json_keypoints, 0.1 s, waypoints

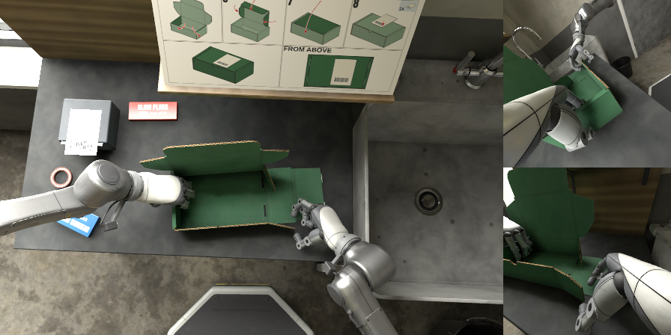R 456 -136 17, -5 61 -79, 100 8 0, 23, tips 15 24 122, 17 78 123, 7 47 80, -11 43 71. L 515 156 23, 1 -7 -100, -5 100 -7, 3, tips 17 -42 132, 29 -61 135, 6 -61 134, -11 -61 131. Base. Camera 381 -25 1079, 20 0 -98, 1 -100 1
{"right": {"points": [462.4, -209.2, 111.4, 434.7, -137.4, 16.9, 477.2, -133.8, 16.8], "thumb": [15.2, 23.6, 122.3], "index": [17.0, 77.6, 123.4], "middle": [6.5, 47.1, 79.9], "ring": [-11.1, 43.2, 71.4]}, "left": {"points": [513.7, 164.0, 142.5, 514.0, 167.2, 22.0, 515.2, 144.4, 23.6], "thumb": [17.4, -42.2, 132.1], "index": [28.5, -61.1, 134.9], "middle": [6.1, -61.3, 134.1], "ring": [-11.2, -61.3, 130.6]}, "base": [0.0, 0.0, 0.000]}

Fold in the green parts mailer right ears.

{"right": {"points": [466.8, -197.5, 113.3, 440.9, -125.9, 18.2, 483.0, -122.9, 18.4], "thumb": [15.1, 23.5, 122.3], "index": [17.3, 77.2, 123.1], "middle": [6.5, 46.5, 80.1], "ring": [-11.1, 43.2, 71.5]}, "left": {"points": [513.5, 164.4, 134.5, 513.9, 165.7, 14.0, 514.5, 145.8, 15.5], "thumb": [21.3, -75.8, 114.8], "index": [21.6, -40.9, 125.7], "middle": [5.7, -51.9, 129.8], "ring": [-11.2, -57.6, 129.4]}, "base": [0.2, 0.0, 0.000]}
